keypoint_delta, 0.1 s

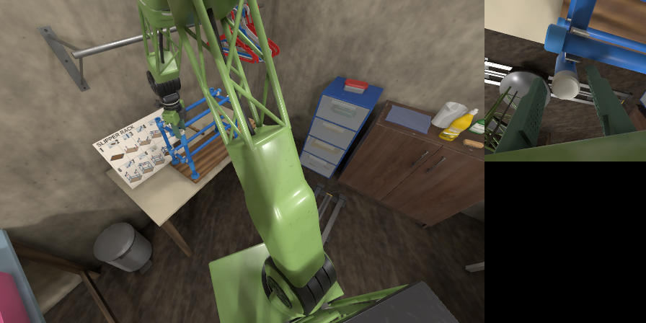R -277 540 644, 0 100 1, 14 -1 99, 48. Base. Camera 890, 0 75 66, 100 0 0

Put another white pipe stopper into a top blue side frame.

R503489501500499500500500500 B500500500
